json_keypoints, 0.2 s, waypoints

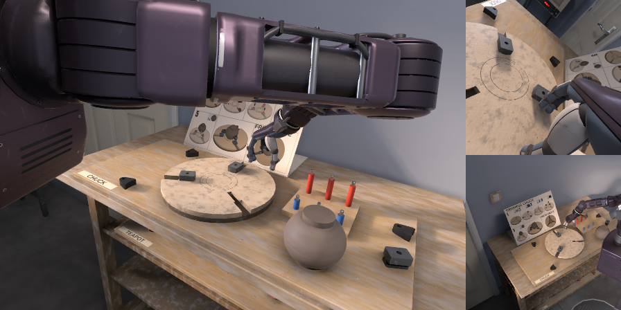R 481 -275 940, 0 -1 -100, 56 83 -1, 54, tips 13 6 104, 19 72 106, 6 73 105, -8 34 55, -18 33 49. Base. Camera -180 -327 1239, 90 18 -40, 21 -98 5
{"arm": {"points": [481.2, -273.7, 1059.9, 460.1, -305.8, 940.3, 501.7, -244.6, 939.5], "thumb": [13.0, 5.9, 104.5], "index": [19.5, 72.4, 105.6], "middle": [5.5, 72.6, 105.0], "ring": [-8.4, 34.0, 55.0], "little": [-18.4, 33.5, 49.3]}, "base": [0.0, 0.0, 0.000]}

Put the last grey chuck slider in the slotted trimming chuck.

{"arm": {"points": [414.4, -372.0, 1062.8, 384.9, -396.2, 943.2, 442.4, -349.9, 942.5], "thumb": [13.1, 5.1, 104.4], "index": [19.6, 73.1, 105.4], "middle": [5.6, 72.4, 105.0], "ring": [-8.5, 33.9, 55.0], "little": [-18.3, 33.6, 49.2]}, "base": [0.0, -0.1, -0.001]}
